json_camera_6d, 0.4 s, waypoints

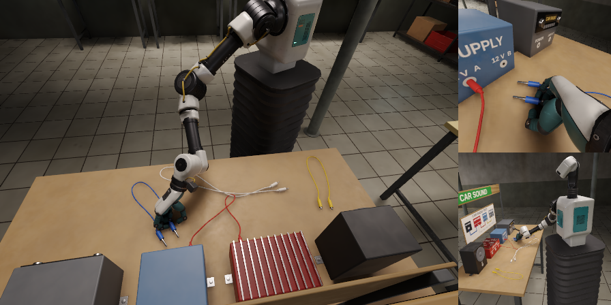R -192 254 733, 17 90 39, -89 31 -33, 15, tips 18 26 106, 17 68 108, 7 44 74, -10 40 66, -21 39 59. Base. Camera 716, 3 -67 -74
{"arm": {"position": [-0.192, 0.254, 0.733], "rotation": [0.416, 0.297, -0.859, -0.894, 0.309, -0.326], "gripper": 0.015, "thumb": [0.018, 0.026, 0.106], "index": [0.017, 0.068, 0.108], "middle": [0.007, 0.044, 0.074], "ring": [-0.010, 0.040, 0.066], "little": [-0.021, 0.039, 0.059]}, "base": [0.000, 0.000, 0.000]}

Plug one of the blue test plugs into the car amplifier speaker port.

{"arm": {"position": [-0.192, 0.256, 0.736], "rotation": [0.421, 0.298, -0.857, -0.890, 0.317, -0.327], "gripper": 0.007, "thumb": [0.018, 0.031, 0.106], "index": [0.019, 0.061, 0.108], "middle": [0.007, 0.044, 0.073], "ring": [-0.010, 0.040, 0.066], "little": [-0.022, 0.040, 0.059]}, "base": [0.000, 0.000, 0.000]}
